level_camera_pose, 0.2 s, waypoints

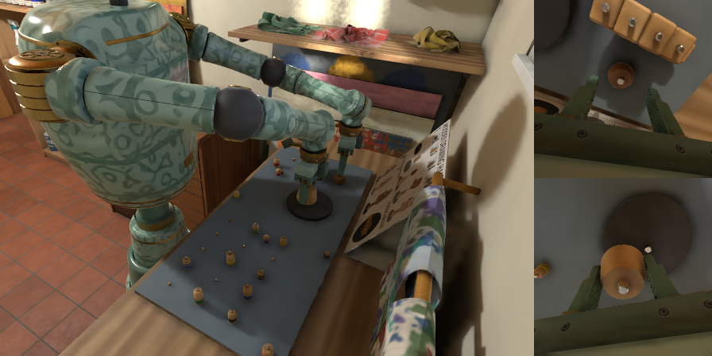R 134 532 683, 1 100 0, 48 0 88, 53. L 269 536 846, 0 100 0, 28 0 96, 63. Base. Camera 617, 2 58 82, 100 -4 0
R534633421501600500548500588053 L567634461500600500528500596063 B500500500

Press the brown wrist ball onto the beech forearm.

R536635426501600500548500588043 L567643461500600500529500596063
